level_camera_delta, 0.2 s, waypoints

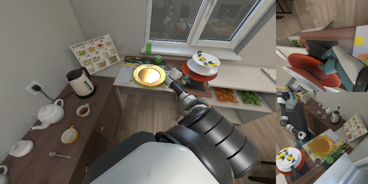R 456 554 587, 88 -2 48, 7 99 -10, 0, tips 15 39 123, 22 53 126, 3 54 125, -12 51 121, -28 49 109. Base. Camera 681, 0 79 61, 100 0 0

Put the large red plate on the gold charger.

R483498502499498507500t506539477i497474487m501488494r501494497
